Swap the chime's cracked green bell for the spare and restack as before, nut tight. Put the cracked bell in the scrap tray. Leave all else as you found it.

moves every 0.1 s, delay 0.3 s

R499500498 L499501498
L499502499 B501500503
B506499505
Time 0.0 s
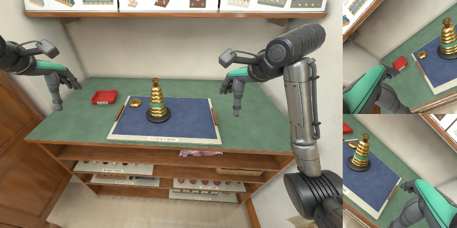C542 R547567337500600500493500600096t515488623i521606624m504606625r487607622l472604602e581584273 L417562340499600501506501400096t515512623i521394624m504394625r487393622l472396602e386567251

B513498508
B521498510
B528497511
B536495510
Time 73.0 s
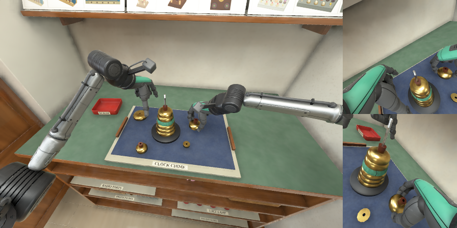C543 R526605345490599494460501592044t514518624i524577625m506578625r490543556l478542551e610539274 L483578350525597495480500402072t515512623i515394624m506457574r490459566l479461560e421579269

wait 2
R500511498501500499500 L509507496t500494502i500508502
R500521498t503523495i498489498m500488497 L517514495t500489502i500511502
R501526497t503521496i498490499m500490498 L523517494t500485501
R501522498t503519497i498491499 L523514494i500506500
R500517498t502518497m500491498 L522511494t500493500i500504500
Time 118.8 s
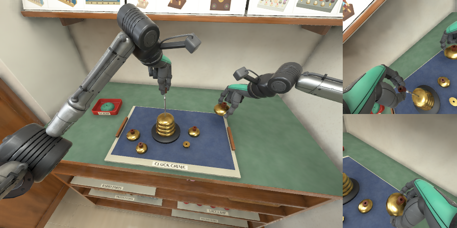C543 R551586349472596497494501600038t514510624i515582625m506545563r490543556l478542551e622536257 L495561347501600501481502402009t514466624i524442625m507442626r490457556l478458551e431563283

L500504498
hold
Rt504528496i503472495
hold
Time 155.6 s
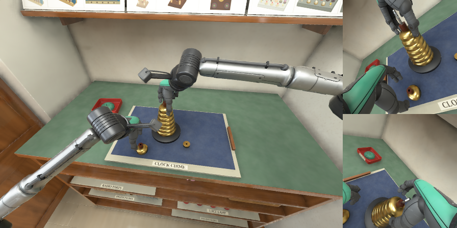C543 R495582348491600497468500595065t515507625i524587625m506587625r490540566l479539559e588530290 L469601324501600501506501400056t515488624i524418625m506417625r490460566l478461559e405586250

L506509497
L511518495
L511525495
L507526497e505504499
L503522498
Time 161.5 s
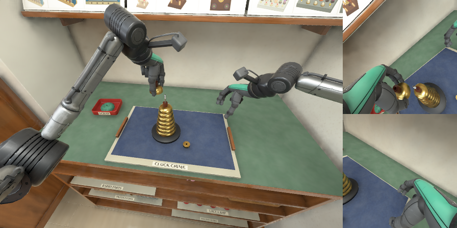C543 R552586350472596497494501600065t515507625i524587625m506587625r490540566l479539559e622536257 L489561349501600501480501402039t515483624i524430626m506428624r490458556l478458550e429565281

L516512495e500494503
L508516497e498499500
L502516498
L500514498
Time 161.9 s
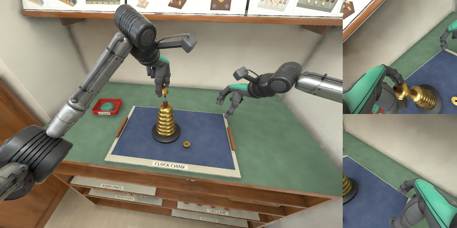C543 R552586350472596497494501600065t515507625i524587625m506587625r490540566l479539559e622536257 L494561348501600501480501402039t515483624i524430626m506428624r490458556l478458550e431563282

L500512497
L500507498
hold
hold
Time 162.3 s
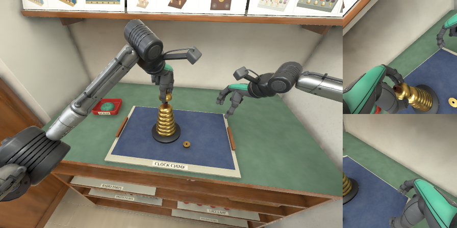C543 R552586350472596497494501600065t515507625i524587625m506587625r490540566l479539559e623535257 L497567348501600501480501402039t515483624i524430626m506428624r490458556l478458550e430564281

hold
L500508498
L500516498
L500519498
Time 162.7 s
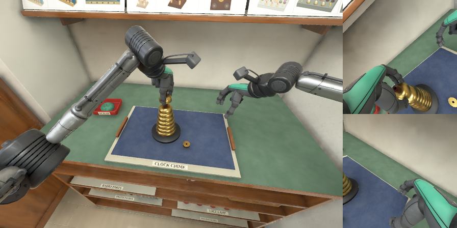C543 R552586350472596497494501600065t515507625i524587625m506587625r490540566l479539559e622535257 L497569348501600501480501402039t515483624i524430626m506428624r490458556l478458550e429565281

L500517498t503478496i498513497m500508498r500499500
L500515498t502493499i499504499m500503499
Lt500501500i500499500m500501500r500501500
Lt500501500i500498500m500499500r500501500
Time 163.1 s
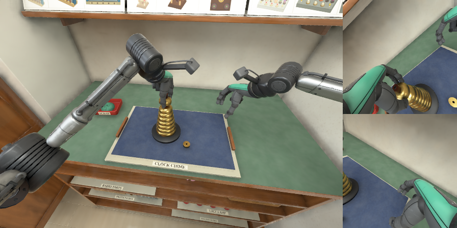C543 R552586350472596497494501600065t515507625i524587625m506587625r490540566l479539559e623535257 L497573348502600502480502402038t514483624i525431626m506428624r490458556l478458550e429567280

Lt500501500i500498500m500498500
Lt500502500i500497500m500497500
Lt500505500i499493500m500494500r500500501l500501501
Lt500507500i499487500m500489501r500501504l501503503
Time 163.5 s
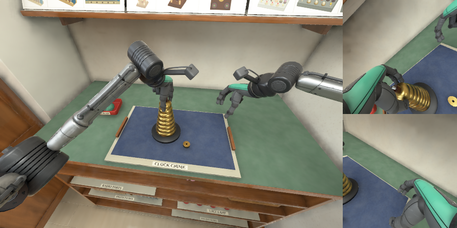C543 R552586350472596497494501600065t515507625i524587625m506587625r490540566l479539559e622535257 L496576348501600501480501402043t515485624i525428626m506427624r490459556l478458550e428569279

Lt500504500i499490500m500492501l500502504
Lr500501507l501502506
hold
Lt500499500r500500504l501500504
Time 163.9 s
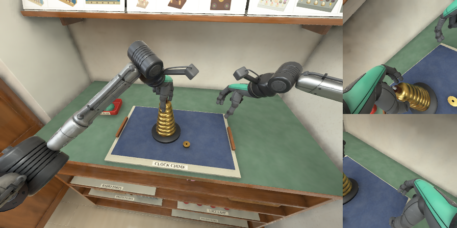C543 R552586350472596497494501600065t515507625i524587625m506587625r490540566l479539559e622535257 L496576348501600501480501402057t515490624i524419626m506418625r490459558l478460552e428569279

Lr500500502l500500502
Lr500500502l500500502
hold
hold
R491505492500500498500t500505500i500494500m500494500 L487495501
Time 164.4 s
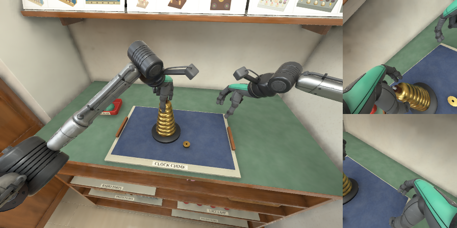C543 R552586350472596497494501600065t515507625i524587625m506587625r490540566l479539559e622535257 L497576348501600501480501402059t515490624i524416626m506416625r490460565l479461559e428569279

R480510485500500495500t500510500i500488500m500489500 L472489504
R468516477501500492500t500511500i500488500m500488500 L456487505500499499500
R461518474501500490500t500509500i500495500m500495500 L448490503500497497500
R458520472501500490500t500503500i500497500m500496500 L443501498499494494500
R459520472500500490500t500503500e472503538 L443511494499492491500
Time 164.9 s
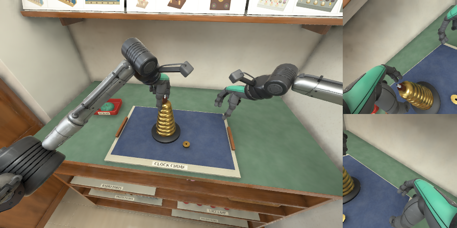C543 R548588347475597497494501600056t515511625i524581625m506582625r490540566l479539559e621535258 L491574349501600501480501402059t515490624i524416626m506416625r490460566l479461559e425568278

R460520472500500490500t500505499i499496500m500496499r500500499e470503538 L444519491498491489500
R461519473500499490500t500501500i500499500m500499500r500499500e465503539 L444519490498490489500
R467516477500499491500e468506533 L444520489498490489500
R476512483500500493500 L445519489498490490500
